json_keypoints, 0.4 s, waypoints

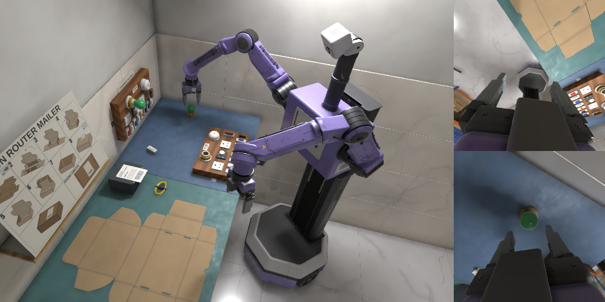R 352 -651 103, 0 1 -100, -99 14 0, 66. L 554 140 273, 0 0 -100, 0 -100 0, 94. Base. Camera 991 684 1162, -41 -60 -69, -86 50 7
{"right": {"points": [352.2, -651.5, 223.1, 394.6, -657.1, 103.1, 309.7, -644.7, 103.1]}, "left": {"points": [553.9, 139.8, 393.3, 553.9, 82.8, 273.3, 553.9, 196.8, 273.4]}, "base": [0.0, 0.0, 0.000]}

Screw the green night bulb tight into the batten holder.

{"right": {"points": [348.4, -664.2, 171.4, 391.1, -668.4, 51.4, 305.7, -659.5, 51.4]}, "left": {"points": [554.0, 140.7, 393.3, 554.1, 83.7, 273.3, 554.0, 197.7, 273.3]}, "base": [0.1, 0.0, 0.000]}
